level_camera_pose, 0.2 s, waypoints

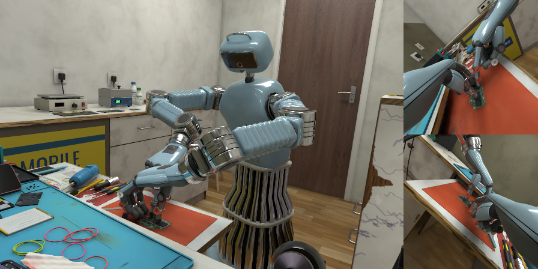R -83 313 700, -2 100 -6, -38 -7 -92, 0, tips 34 119 85, 32 166 127, 6 62 69, -10 58 63, -22 58 57. L -101 301 602, -4 100 2, 90 4 -44, 23, tips 16 -68 129, 25 -108 127, 6 -108 127, -11 -109 122, -28 -112 106. Camera 326, 1 19 98, 100 -6 0
R479578425498600494462493408000t500500500i500500500m500500500r500500500l500500500 L475575400496600502590504456023t500500500i500500500m500500500r500500500l500500500

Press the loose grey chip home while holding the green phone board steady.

R479575425498600495462495408000t500500501i499498501m500500501r501501500l501500500 L475571400495600502590505456037t500505498i500491500m500491500r500491500l500491500
